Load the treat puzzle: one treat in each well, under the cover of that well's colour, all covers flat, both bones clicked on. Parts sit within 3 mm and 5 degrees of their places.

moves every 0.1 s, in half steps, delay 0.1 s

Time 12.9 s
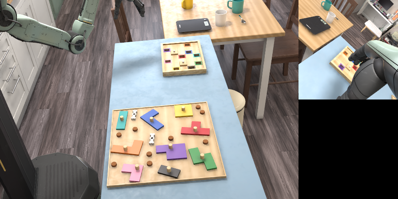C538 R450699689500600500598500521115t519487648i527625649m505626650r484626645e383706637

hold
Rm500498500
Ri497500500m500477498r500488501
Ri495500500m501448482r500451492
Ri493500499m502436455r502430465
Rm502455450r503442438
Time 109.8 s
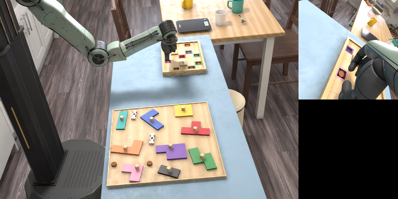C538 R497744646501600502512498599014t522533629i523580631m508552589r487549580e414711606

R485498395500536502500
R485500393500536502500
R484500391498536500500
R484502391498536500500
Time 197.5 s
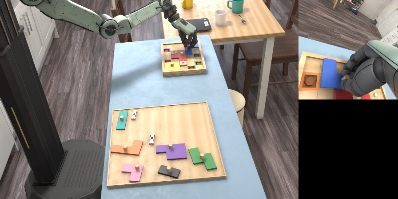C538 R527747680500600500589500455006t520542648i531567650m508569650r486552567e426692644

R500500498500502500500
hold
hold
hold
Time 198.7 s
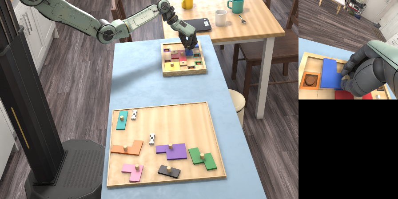C538 R527747680505600505591498460006t520542648i531567650m508569650r486552567e422697640

R500504500
R500510500502498498500
R500512500502500498500m499496497
R498512500502504500500
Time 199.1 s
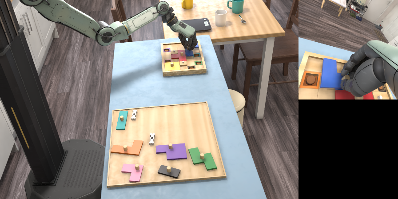C538 R527749680506600507592498460006t520542648i531567650m508568649r486552567e421699639

R498508500500506500500
R500506500500504500500t500504499i500498499m500498499
R500504500m500498500r500499501
hold
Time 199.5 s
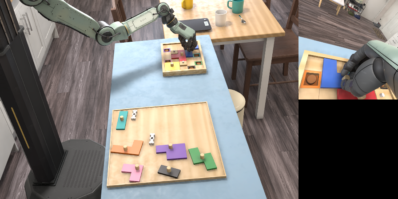C538 R527750680506600507591498458007t520542648i531568650m508568649r486552568e421698640

hold
hold
Rt500502500i499499500m500499500
Rt500501500i500501500m500500499
R500500500t500499500m500501500
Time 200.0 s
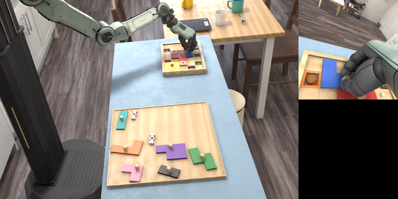C538 R527750680506600507591498458008t519542649i531568650m508569649r486551568e421698640

Rm500501500
Rt500499500i500501500m500501500
Rt500499500i500502500m500502500
Rt500495500i500506500m500506500
Rt500494500i500507500m500506500r500498505
Rt500496500r500499506
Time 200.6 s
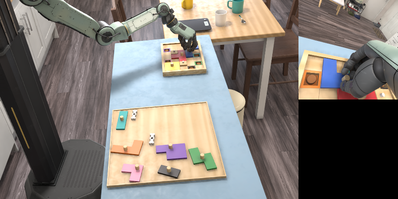C538 R527750680506600507591498458019t519537649i531574650m508575649r486550570e421698640

Rt500499500r501499507
R500490500r501499506
R498472498r500499505
R491458485
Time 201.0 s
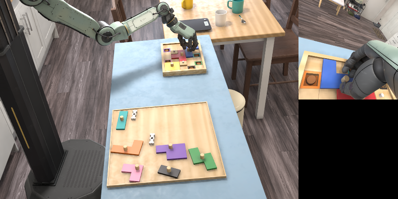C538 R527747680506600507591498458022t519536649i531577650m508576649r487549578e421698640

R475456462498496500500i499500500
R461462441498492502500
R453474426500490502500
R448486414498490502500
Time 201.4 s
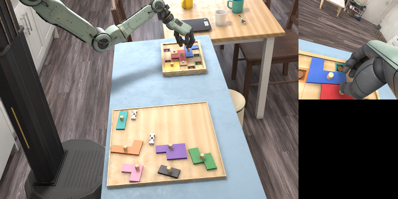C538 R519739668506600507593497463022t519536649i530577650m508576649r486549579e414707632

R444496411498490502500
R442500413498490502500
R442502411498490502500
R442502409498488502500
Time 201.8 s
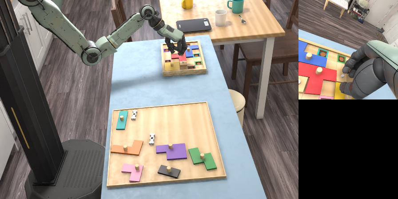C538 R507738648505600506595497470022t519536649i530577650m508576649r486549579e401717619

R444502409496488504500
R444502409496490504500
R442502411498490502500
R442500411498490502500
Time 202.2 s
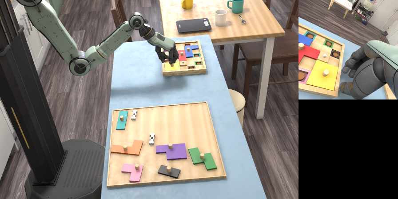C538 R494738628503600505598498479022t519536649i530577650m508576649r486549579e388722609

R442500409498490502500
R444502411498490502500
R444502411496490502500
R442500411496488502500
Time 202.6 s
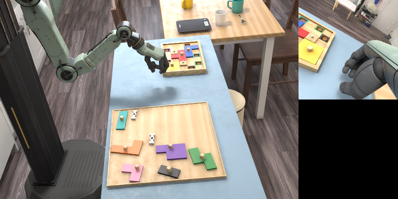C538 R481738608502600504599498487022t519536649i530577650m508576649r486549579e375725603

R442500413498488502500
R444502413498490502500
R444502411496490502500
R444500411496490502500
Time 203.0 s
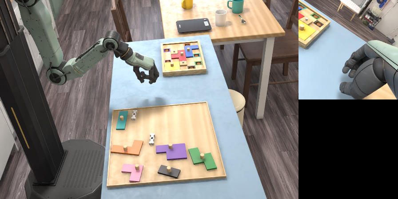C538 R469738588501600503600499496022t519536649i530577650m508576649r486549579e367726602

R442500411498490502500
R444502413498490502500
R444502413496490502500
R444504413496490502500
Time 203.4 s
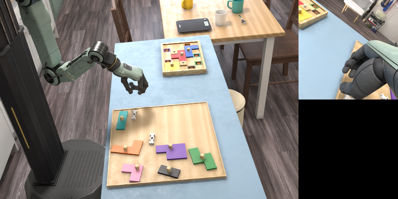C538 R454738566501600502600499505022t519536649i530577650m508576649r486549579e364726601

R447510416496490502500
R453518422498492502500
R458530431498492502500
R469536448
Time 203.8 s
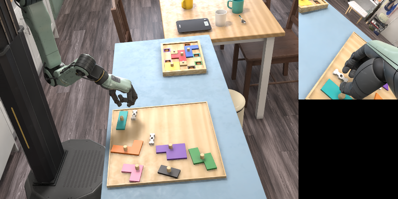C538 R444743549501600501599499512022t519536649i530577650m508576649r486549579e365726599

R484538473498498502500
R493528489
R498512498498500502500
R500504500
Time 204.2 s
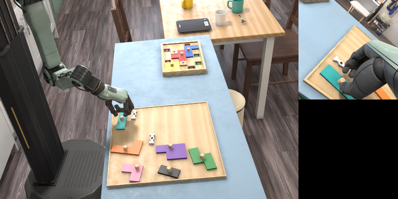C538 R443748547500600500599500512022t519536649i530577650m508576649r486549579e364726599

hold
hold
R500510500
R500522500
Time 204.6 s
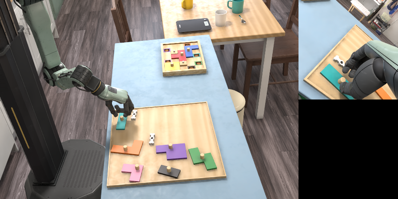C538 R443749547500600500599500512022t519536649i530577650m508576649r486549579e364726599

R500524500
R500520500
R500512500
R500504502
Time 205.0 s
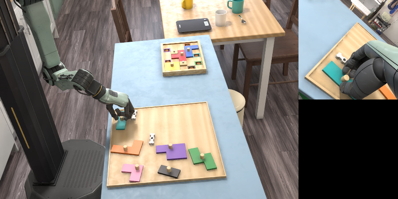C538 R443754547500600500599500512022t519536649i530577650m508576649r486549579e363726601

hold
hold
Rt500501500i500498500m501499500
Rt500505500i500495500m501496500
hold
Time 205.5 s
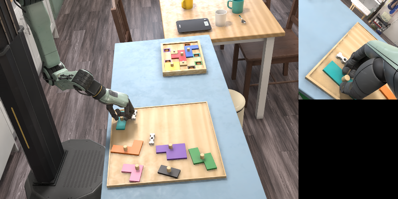C538 R443754547500600500599500512019t519537649i530575650m508575649r486549579e363726601

Rt500504500i500495500m500496500
Rt500504500i500495500m500496500
Rt500504500i500495500m500496500
Rt500499500i500494500m500496500
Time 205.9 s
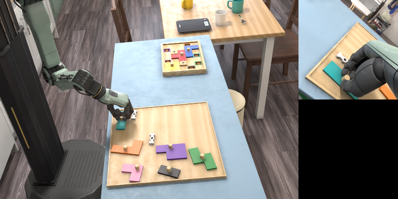C538 R443754547500600500599500512009t519542649i531569650m509570650r486549579e363726601

Rt500502499i500498499m499500500
Rt501506498i499498499m499499499r500500498
Rt501511497i499498498m499498498r500500496
R500496500
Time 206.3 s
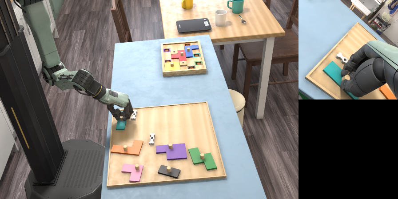C538 R443754547500600500599500512007t519543648i530568650m508570649r486549577e363726601

R500480500t501508498i499496499m500496499r500500497
R502460502i499495499r500500497
R511442513r500501497
R525432528500498500500m500496498r500501497
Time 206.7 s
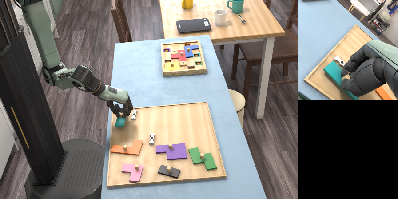C538 R445743549500600500599500512006t519543648i530568650m508569650r486549573e365726599

R540442549r500501497
R552462568
R561480579500498500500r500501497
R563490583
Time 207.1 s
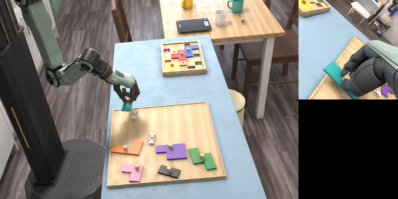C538 R455736562500600499599501514006t519543648i530568650m508569649r486550570e369726597

R566496585502498500500
R566500585r500501499
R568500584502498498500
R568500586
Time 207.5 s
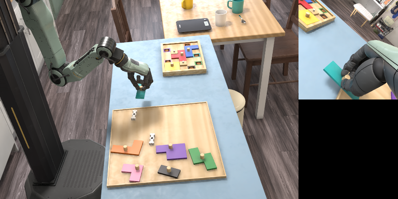C538 R469736581499600499599501515006t519543648i530568650m508569649r486551568e374725598

R568500584502498498500
R568500584
R566500585500498498500
R566500585
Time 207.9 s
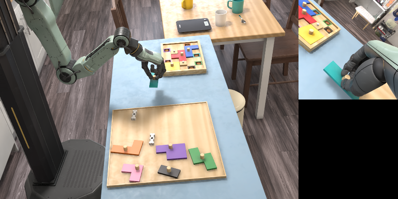C538 R484736601499600499599501516006t519543648i530568650m508569649r486552568e383724600

R568500584502498498500
R568500584
R568500584502498498500
R568500584
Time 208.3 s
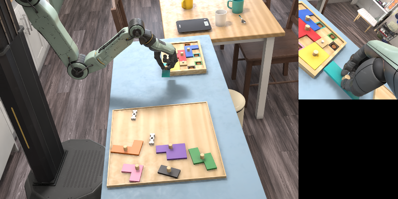C538 R499736620499600500598501517006t520543648i530568650m508569649r486552568e396720605

R567500582
R567502582500498498500
R568502584
R568500584502498498500
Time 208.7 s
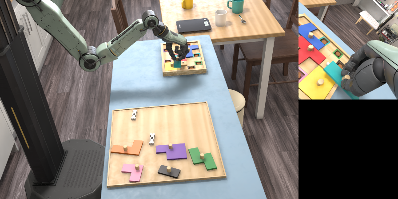C538 R513736639499600499598501518006t520543648i530568650m508569649r486552568e409714613

R567500582
R565502583502498498500t500507498
R563508579
R561514573500498496500
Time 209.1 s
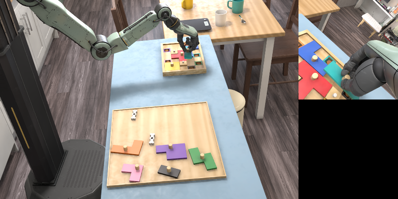C538 R528737658498600500598502520006t519543648i530568650m508569649r486552568e422704622

R552528564
R543540550
R527542528
R511536511502500498500
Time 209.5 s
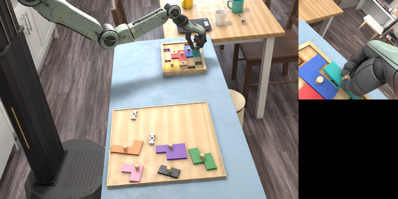C538 R537744670499600499598501521006t519543648i530568650m508569649r486552568e429696629

R504524500
hold
hold
hold
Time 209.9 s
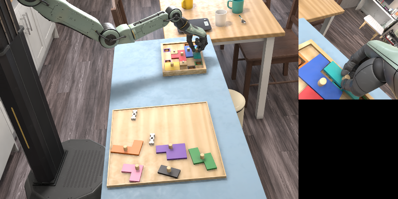C538 R537747670500600500598500521006t519543648i530568650m508569649r486552568e429696629

R500500500
hold
R500500500502498500500
R498500498502496498500
R498500496504496498500
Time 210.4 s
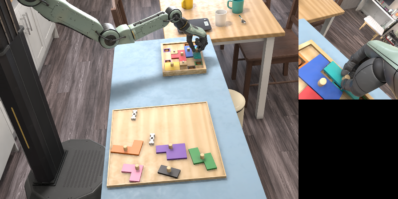C538 R537747670501600501598499522006t519543648i530568650m508569649r486552568e428697628

R498500496506496497500
R500502498504496498500
R500508500502498498500
R500512498
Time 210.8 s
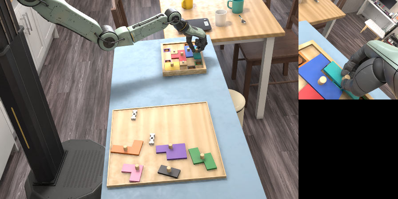C538 R537748670502600504597497524006t519543648i530568650m508569649r486552568e427699627

R500512500
R500510502500498500500
R500510502
R500508500
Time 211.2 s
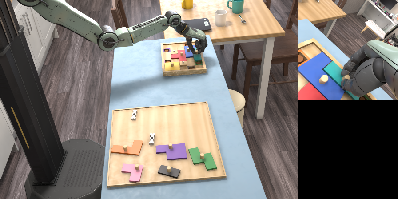C538 R537750670502600504597497525006t519543648i530568650m508569649r486552568e427699627

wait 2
Rt500505499i499497499m500498499
Rt500501500i500499500m500499500
Rt500499500i500501500m500501500
hold
Rt500499500i500501500m500501500
Ri500501500m500501500
Rt500496500i500504500m500504500
Rt500493500i500509499m500507500r500498504
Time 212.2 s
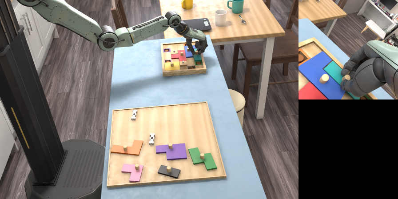C538 R537751670502600504597497525011t519541648i531570650m508572649r486552568e427699627

Rt500492500i500507500r500497507
Rt500493500i500504500m500502500r501497508
R500496500t501495500r500499507
R500480500t501496500
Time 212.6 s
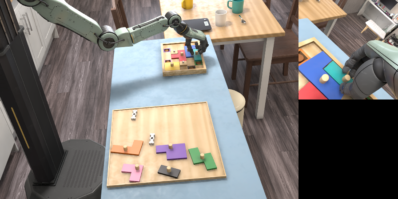C538 R537750670502600504597497525025t519533648i531577650m508577649r487548577e427699627

R497462492t500501501r500500503
R491452467500504500500t500503501
R487454439500508500500t500504500
R483466417500510500500
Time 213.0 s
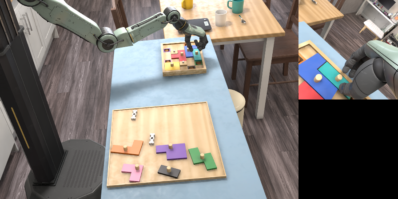C538 R536741663503600504597496522024t520534649i531577650m508577649r487548579e425701623

R478482406500510502500
R477492400500512502500
R477496398498512502500
R477500396498512502500
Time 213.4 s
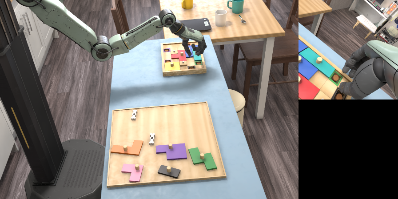C538 R531738641503600504599496514022t520536649i530577650m508577649r487548579e419708614

R477502396498512502500
R477502396498514502500
R477500396498514502500
R475500396498512502500
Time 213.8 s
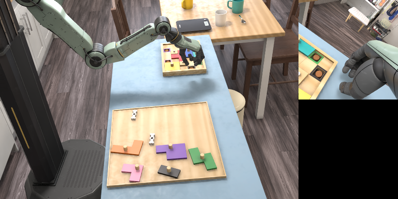C538 R526738618503600503600497504022t520536649i530577650m508577649r487548579e413712606

R477500398498512502500
R477502396498512502500
R477500398498512500500
R475500398498512500500
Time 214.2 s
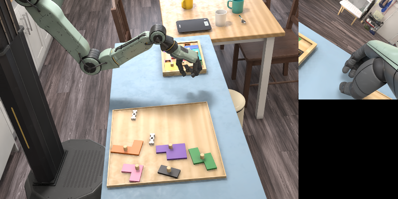C538 R520738594502600502600498494022t520536649i530577650m508577649r487548579e409714598

R477500398498512502500
R477500398500514502500
R477500398500514500500
R477500398498512500500
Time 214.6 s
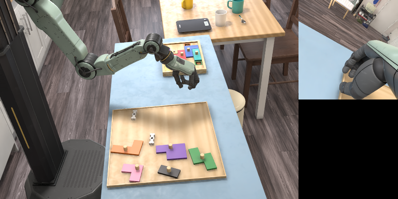C538 R515738571502600502599498484022t520536649i530577650m508577649r487548579e407715591

R477500398498512502500
R477500398498512502500
R477500398498512500500
R475498398498512500500
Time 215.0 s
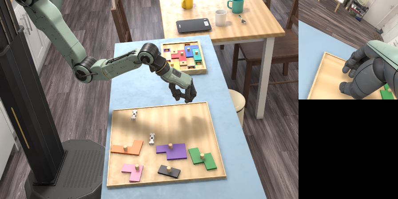C538 R510738548502600501597499476022t520536649i530577650m508577649r487548579e406714583

R475500398498512500500
R477500398498514500500
R477498398498514502500
R475500400498512502500
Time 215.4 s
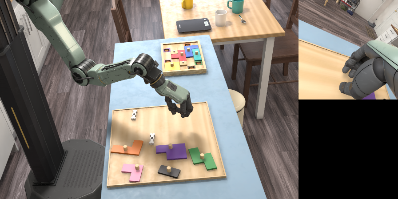C538 R505738525501600501594499466022t520536649i530577650m508577649r487548579e407711574

R477500398498512500500
R477500398498512500500
R477498398498512500500
R475500398498512500500
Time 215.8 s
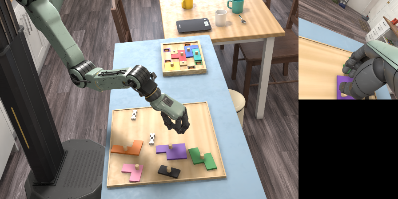C538 R499739499501600501590500457022t520536649i530577650m508577649r487548579e408706563

R475502400498514500500
R478506404500512500500
R480512409498510500500
R481524421498510500500
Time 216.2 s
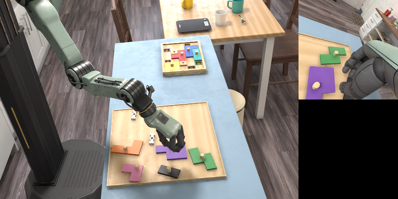C538 R495740480500600501587500450022t520536649i530577650m508577649r487548579e409699552

R484534437498510500500
R493536460
R497532484
R500518496
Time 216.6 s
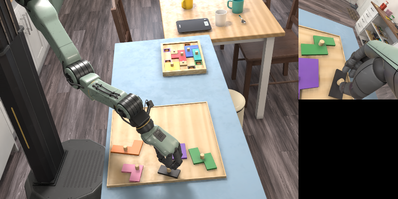C538 R493748470500600501584501446022t520536649i530577650m508577649r487548579e409695547

hold
hold
hold
R500512502
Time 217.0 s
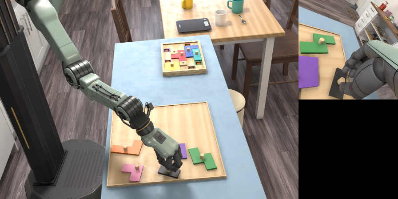C538 R493748470500600500584500446022t520536649i530577650m508577649r487548579e409695547

R500522502500502500500
R500524502
R500520502
R500514502
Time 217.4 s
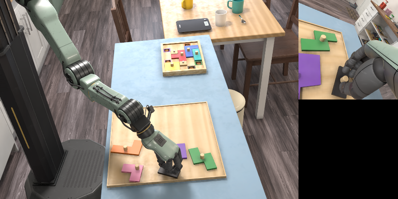C538 R493753470500600500584500445022t520536649i530577650m508577649r487548579e409696548

R500504500
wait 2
Rt499503500i500496500m500497500
Rt499504500i500495500m500496500
Rt500504500i500494500m500496500
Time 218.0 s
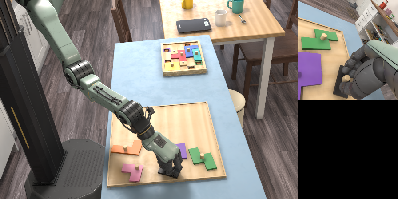C538 R493754470500600500584500445017t519538649i531574650m508574649r487548579e409696548

Rt500504500i500494500m500496500
Rt500504500i500494500m500496500
Rt500504500i500494500m500496500
Rt500499500i500499499m500496500
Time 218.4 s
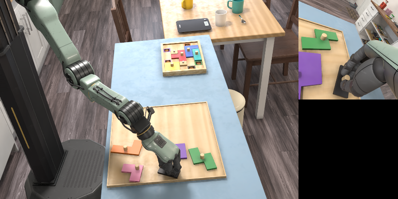C538 R493754470500600500584500445008t519541649i531568651m508570650r487548579e409696548

Rt500502499i500498499m500500499
Rt501507498i499497499m500499499r500501498
Rr500500496
R500490500m500498499
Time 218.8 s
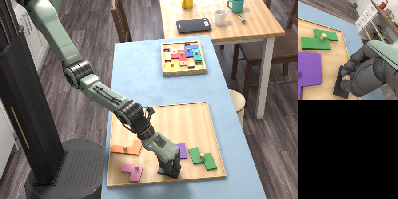C538 R493754470500600500584500445007t519542648i531567650m508570650r487548577e409696548

R500472500i499496499m500497499r500500497
R503452508r500500497
R504434524500498500500r500500497
R508436545500496500500t501506498r500501497
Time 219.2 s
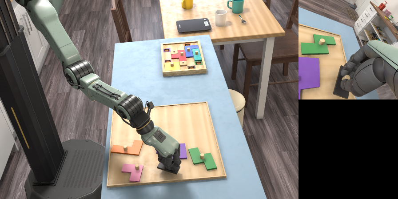C538 R493744472500600500584499446007t519542648i531567651m508569649r487548573e409697549

R514452569500494502500t501507498i499496498r500501497
R518470589500494502500t501508498i499495498m500496499r500501497
R519484599502494500500r500501497
R519494603502492502500
